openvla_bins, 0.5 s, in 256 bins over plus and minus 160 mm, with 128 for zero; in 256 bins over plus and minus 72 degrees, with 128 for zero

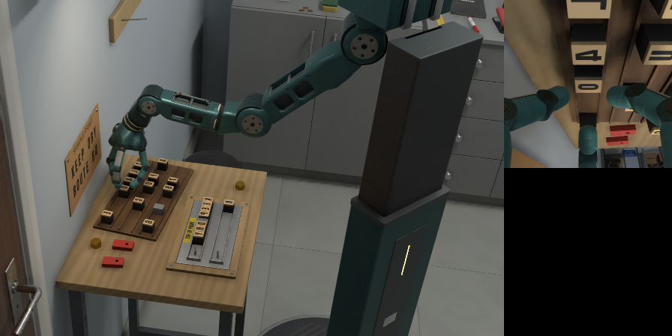R -344 36 1930, -16 97 17, 75 24 -62, 39, tips 0 -28 153, 24 14 152, -24 14 152. Base. Camera 1239, 7 -81 -58

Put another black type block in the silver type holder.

127 138 135 128 128 128 50 128 133 128 125 127 128 131 126 128 128 128 128
